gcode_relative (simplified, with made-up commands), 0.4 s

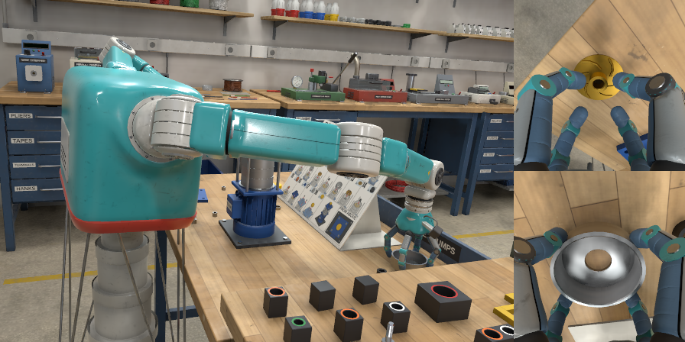R 609 -324 25, 0 0 -100, -48 88 0, 78, tips 0 -47 123, 45 0 123, 0 45 123, -46 0 123. L 310 475 49, 0 0 -100, 100 -7 0, 39, tips 0 26 123, 26 0 123, 0 -26 123, -26 0 123. Base. Camera -183 -1047 498, 44 86 -27, 90 -44 7

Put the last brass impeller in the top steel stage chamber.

T1 G91 G1 X0.1 Y0.7 Z19.7 A0.0 B0.0 C0.0 S63.1
T2 G91 G1 X0.0 Y0.0 Z0.0 A0.0 B0.0 C0.0 S39.1
